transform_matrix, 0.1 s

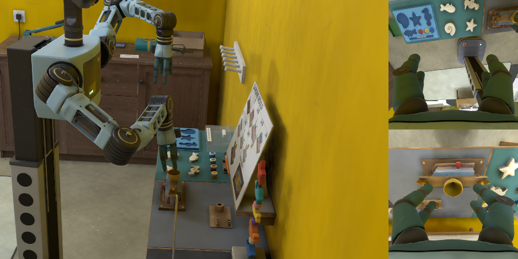R 405 -9 148, 18 4 -98, -13 99 1, 69, tips 19 -43 131, 19 42 131, -19 42 131, -19 -42 131. L 316 292 371, 0 0 -100, 0 -100 0, 112, tips 19 66 131, 19 -66 131, -19 -66 131, -19 66 131. Base. Camera 639 -1681 1011, -8 91 -40, 99 12 6
right matrix: -0.974 -0.132 0.183 0.405 -0.127 0.991 0.037 -0.009 -0.186 0.013 -0.982 0.148; gripper: 0.069; thumb: 0.019 -0.043 0.131; index: 0.019 0.042 0.131; middle: -0.019 0.042 0.131; ring: -0.019 -0.042 0.131
left matrix: 1.000 0.000 -0.002 0.316 0.000 -1.000 -0.002 0.292 -0.002 0.002 -1.000 0.371; gripper: 0.112; thumb: 0.019 0.066 0.131; index: 0.019 -0.066 0.131; middle: -0.019 -0.066 0.131; ring: -0.019 0.066 0.131
base: 0.000 0.000 0.000

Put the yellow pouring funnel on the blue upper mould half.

right matrix: -0.990 -0.131 0.061 0.369 -0.130 0.991 0.011 -0.014 -0.062 0.002 -0.998 0.189; gripper: 0.070; index: 0.019 0.043 0.131; middle: -0.019 0.044 0.131; ring: -0.019 -0.044 0.131
left matrix: 1.000 0.000 -0.002 0.316 0.000 -1.000 -0.001 0.292 -0.002 0.001 -1.000 0.371
